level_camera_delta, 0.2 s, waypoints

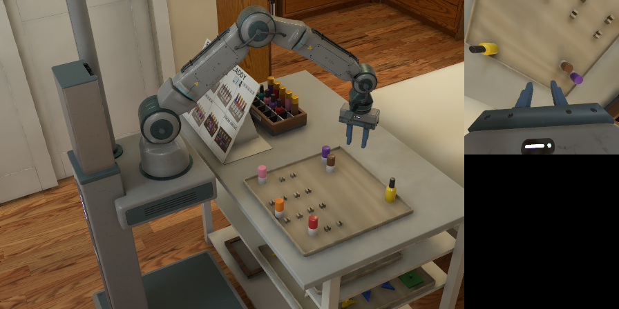R 332 1030 1456, -1 100 0, -89 -1 46, 36. Camera 1161, -3 59 81, 100 5 0

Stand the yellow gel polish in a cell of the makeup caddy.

R535507449500501500500
